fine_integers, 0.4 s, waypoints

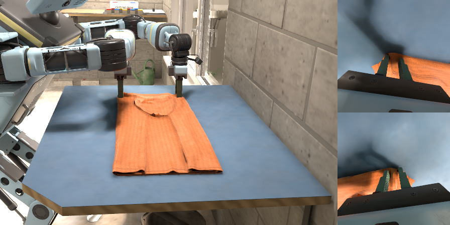R 376 127 816, 2 -5 -100, -21 98 -5, 26. L 609 168 816, 1 -6 -100, 20 -98 6, 26. Base. Camera 680 -1355 1302, -7 93 -35, 100 8 3
37640,12722,81572,-3333,31113,-797,2593,60852,16810,81558,30621,3153,73,2644,0,0,0

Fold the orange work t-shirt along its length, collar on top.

37792,12255,81230,-3337,31151,-771,1742,60961,16352,81110,30690,3148,110,1831,6,24,-2
